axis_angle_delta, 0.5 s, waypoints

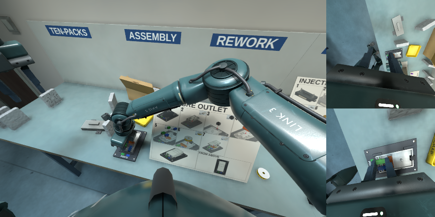R 392 171 46, 5 21 -98, 97 -24 0, 25. L 391 382 326, 1 -1 -100, 77 -64 1, 45. Base. Head 0 43. Camera 112 0 524, 73 0 -68, 0 -100 0

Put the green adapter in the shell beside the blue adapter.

right position: -0.1 0.0 -1.0; gripper: 1.9
base: 0.0 0.0 0.0
